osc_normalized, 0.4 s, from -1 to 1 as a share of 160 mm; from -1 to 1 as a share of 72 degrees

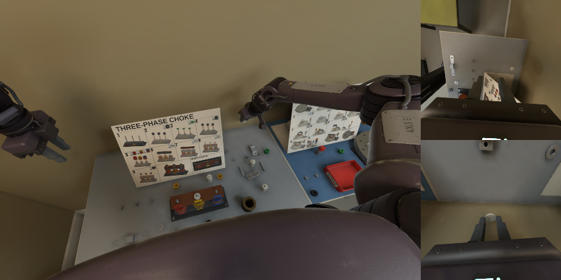R 624 -324 104, 41 6 -91, -14 99 0, 22. L 457 353 310, 0 0 -100, 100 0 0, 33. Base. Camera 127 -17 712, 55 -14 -82, -24 -97 0

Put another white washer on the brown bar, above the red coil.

[-0.179, 0.251, 0.468, -0.004, 0.004, 0.103, 0.70, 0.000, 0.000, 0.000, 0.000, 0.000, 0.000, 0.40, 0.000, 0.000, 0.000]
